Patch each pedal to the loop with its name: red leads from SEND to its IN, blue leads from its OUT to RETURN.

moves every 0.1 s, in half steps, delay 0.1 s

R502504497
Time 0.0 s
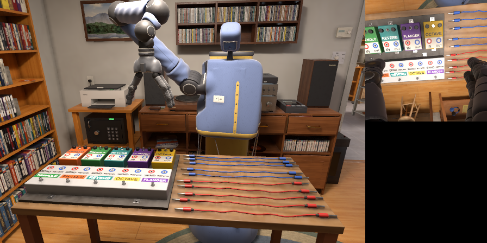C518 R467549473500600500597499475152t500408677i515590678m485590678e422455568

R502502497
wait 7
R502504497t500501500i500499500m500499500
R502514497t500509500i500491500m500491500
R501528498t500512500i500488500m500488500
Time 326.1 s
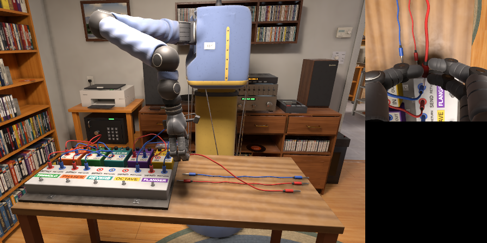C518 R500592440522598498478503403006t500484659i515512660m485513661e416473515

R450428493485510451500
R430442488485510451500
R412454484485510451500e389540641
R399466481483510450500e404542640
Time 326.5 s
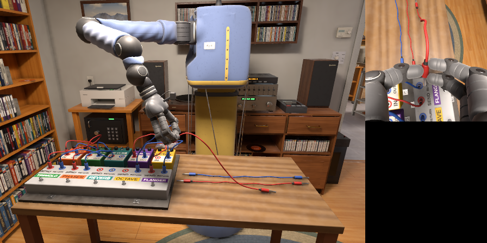C518 R491574438551584484471500404006t500484659i515512660m485513661e393477539

R391486488484510449500e417554637
R389504498486508450500
R392524512485508456500
R402544523484508460500
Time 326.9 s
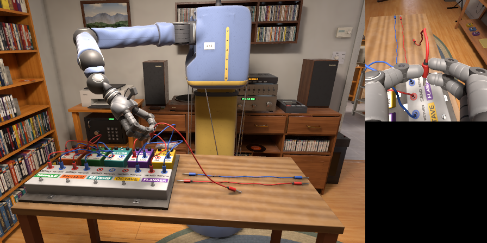C518 R469568437575560472465501406006t500484659i515512660m485513661e378487562

R411556531485506463500
R418562532487506467500e476556582
R429568532489506472500
R443576533491504480500
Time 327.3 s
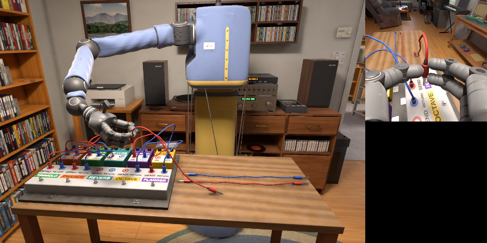C518 R453576442585538464461500408006t500484659i515512660m485513661e373500578

R464580529496502488500
R479580523t500513492i500490494m500489493
R492572514t500510494i500492495m500490495
R499558506
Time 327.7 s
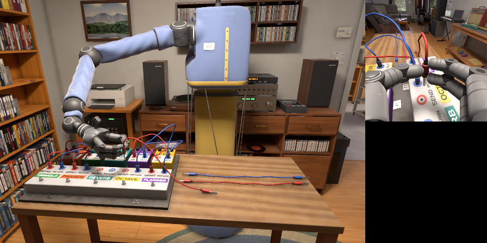C518 R441592450588526461460501409006t500484659i515512660m485513661e373509583

R502534501
R501516498
Re494494513
hold
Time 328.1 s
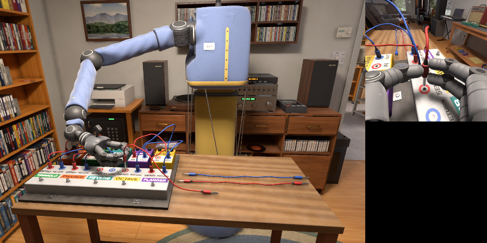C518 R441600451588525461459501409006t500484659i515512660m485513661e374513582

hold
R499508497496500495500
R498514496492500493500
R497516498t500511493i500491495m500490494
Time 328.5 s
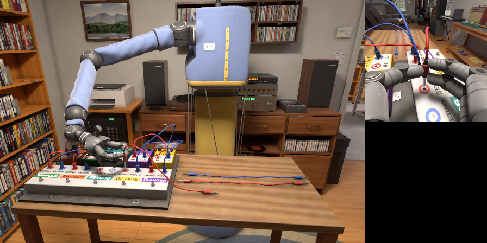C518 R441600451589524460459500409006t500484659i515512660m485513661e375513582

R501512498499500497500t500510494i500492495
R502512497
R502516497m500491495
R502520497
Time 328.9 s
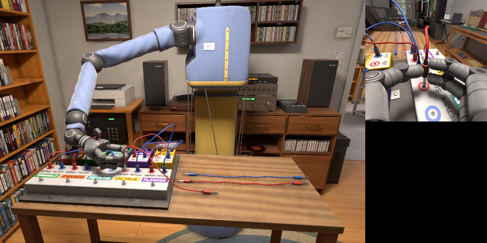C518 R440602451589521460459499409006t500484659i515512660m485512661e376516582

R503522499
R501524498t500511493i500491494m500490494
R500524496t500513492i500490494m500489494
R499520497t500514491i500489493m500488493
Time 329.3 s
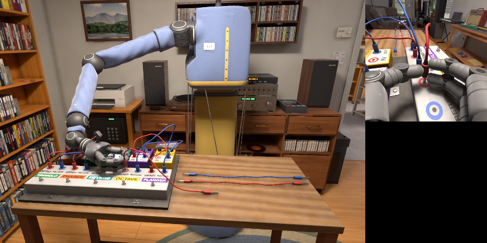C518 R440606451589522460459499409006t500484659i515512660m485512661e376518581

Rt500515491i500488493m500487493
hold
hold
R500506496t500508496i500494497m500493497
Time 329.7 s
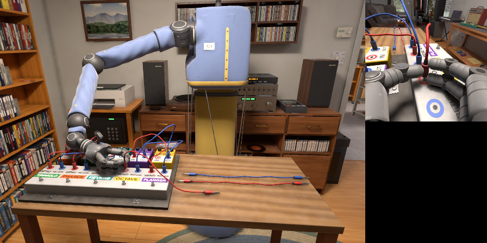C518 R440607451588523459458498409006t500484659i515512660m485512661e376518581

R500504496t500500499i500499500m500499500
R500502496t500498500i500502500m500502500
R500496496501498498500t500497500i500503500m500503500
R506484494510500515500t500496500i500505500m500505500e485468514
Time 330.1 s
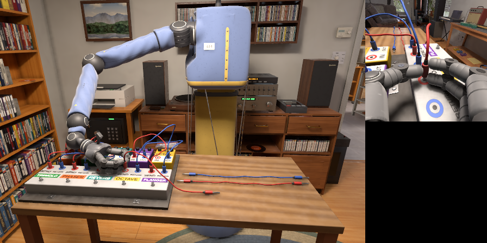C518 R440607451588524459458499409008t500483659i515513660m485513661e376518581

R510474495518500532500t500495500i500506500m500507500e479444520
R512476496516500528500t500497500e483458516
R514486497506498513500t500499500m500503499
R510498495502498504500
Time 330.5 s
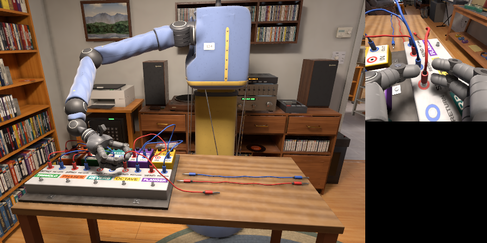C518 R442603450582542461457500410019t500478659i515519660m485520661e374511582

hold
hold
R501502498
Rt500504500i500497500m500497500
Rt500507500i500495500m500495500
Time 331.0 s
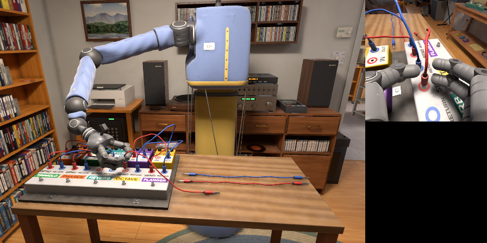C518 R443602450582542462458500409019t500478659i515519660m485520660e374510582

Ri500495500m500495500
Rt500504500i500495500m500495500
Rt500503500i500495500m500495500
Rt500503500i500495500m500495500
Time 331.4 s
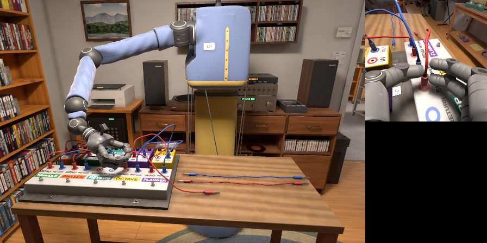C518 R443602450582542462458500409007t500485659i515514660m485515660e374510582

Rt500499499i500495500m500500499
Ri500495500m500501499
Ri500494500
Ri500494500
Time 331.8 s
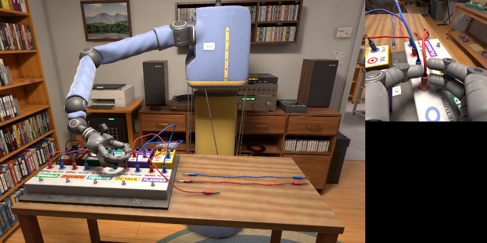C518 R443602450582542462458500409005t500484659i515509660m485514660e374510582

Rt500503499i500498499m500498500
Rt500511494i500493495m500492496
Rt500518489i500488491m500486493
Rt500515491i500489493m500488494
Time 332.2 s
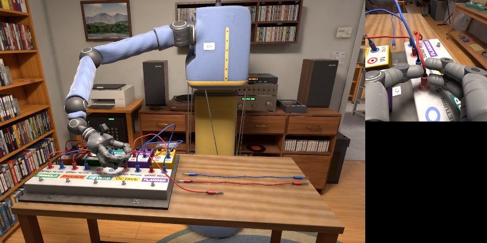C518 R443602450582542462458500409001t500485658i515506660m485513660e374510582

Rt500515491i500489493m500487493
Rt500516490i500488493m500485492
R503504499t500518488i500486491m500483491
R503508499
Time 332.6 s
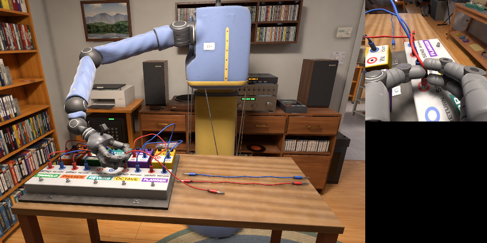C518 R443602449582542462458500409000t500488657i515504659m485513660e374510582

R503510502
R505516503
R507522504
R507528504
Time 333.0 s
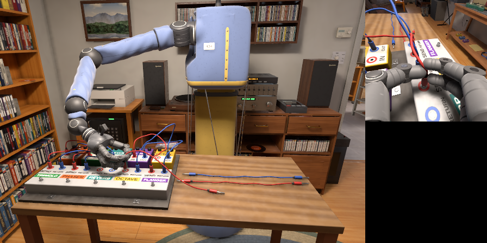C518 R443603450582542461458499409000t500489657i515503658m485514660e374510582

R507532504
R505536503
R506532501
R506528501
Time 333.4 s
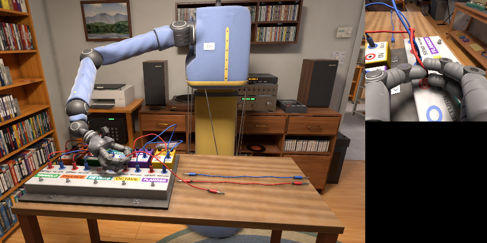C518 R443606450582542461458498409000t500489657i515503658m485514660e375512581

Ri500487492
hold
hold
hold
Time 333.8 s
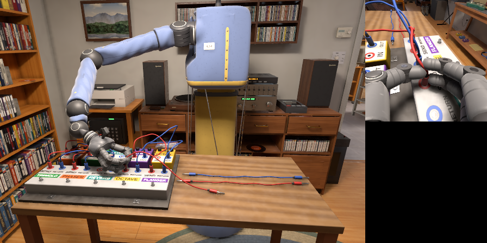C518 R443606450582543461458498409000t500489656i515503658m485514659e375512581

R506520501t500516490i500489493m500483491
R506514501t500507495i500498497m500491495
R506508501t500494500i500512501m500502499
R502502504t500488503i500518503m500507501
R491496506t500487504i500520504m500507502
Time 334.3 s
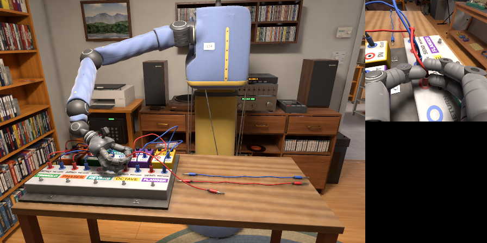C518 R443606450582543461458499409000t500488656i515504657m485515659e375512581

R479486511498500499500t500492502i500513502m500507501
R474468512493496503500i500504500m500503500
R475452511489492510500m500501500
R484434504480486518500t500501500i500498500m500499500e478442529
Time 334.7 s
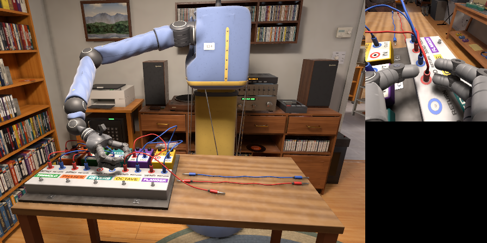C518 R440604452582543461458498409024t500477659i515523660m485522660e373509585

R491416499473480526500t500501500
R496400500468474530500
R493386500464470532500
R496386500464468532500
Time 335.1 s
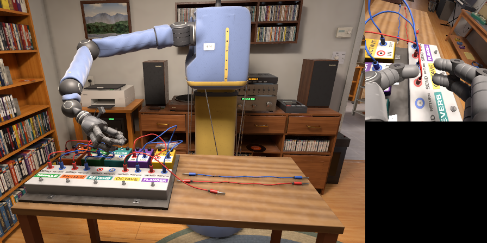C518 R437584454579550463474473407022t500477658i515522660m485522660e369497588

R501388498463466534500e488434523
R521412492466466533500e495444509
R546440486468466530500e500462496
R579472478468464530500e504474474
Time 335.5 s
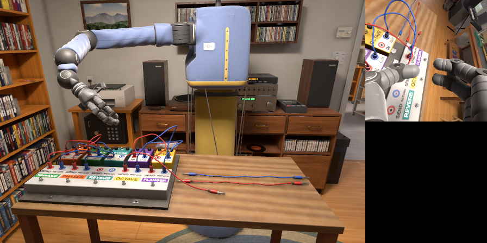C518 R437562454573559466505446416022t500477658i515521660m485522660e368484589

R606494471466460533500
R623508467466458533500
R633512466465454535500e525482428
R633512466466454533500e531474425
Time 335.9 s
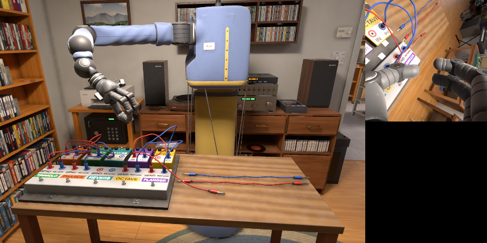C518 R454558449568567470536434435022t500477658i515521660m485522660e372480575

R635510467466452533500
R635514467469450532500
R633510466470450531500e555472412
R633512466471448529500e564462410
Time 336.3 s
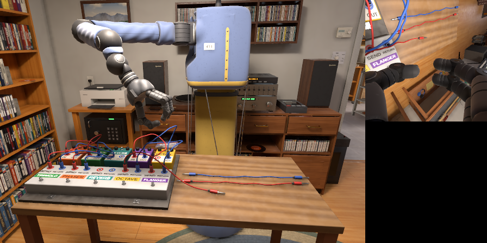C518 R485561441559577476573436476022t500477658i515521660m485522660e383475552

R633512466472448530500
R619524469474448528500
R602546475476446528500
R573566479477444526500e567482440
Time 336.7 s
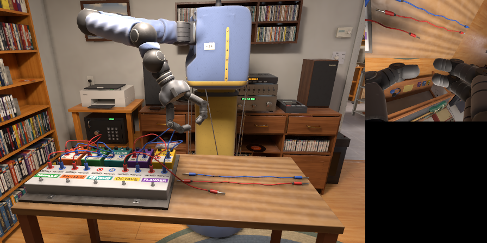C518 R513564435550585481586454520022t500477658i515521660m485522660e402468528

R551582484478446524500
R528596492482450522500
R516600496485454521500
R509602496487456518500e531514476
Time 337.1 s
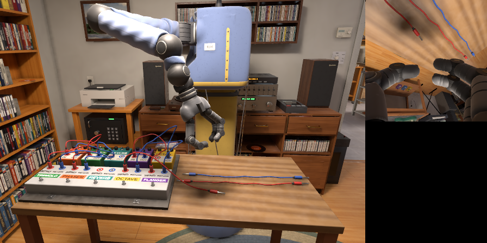C518 R524580431541590486576475559022t500477658i515521660m485522660e419467513

R508600495488458516500e532514477
R509600496490456517500e536516475
R509598496490456517500e538520476
R509588494491460515500e534518478
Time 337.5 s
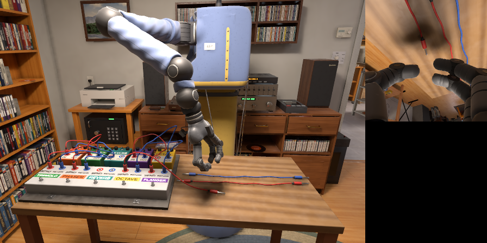C518 R526602431533594490554490583022t500477658i515521660m485522660e431472505

R507580497493466512500e528516484
R507558497495474509500
R504540498496484507500
R502518497498492503500
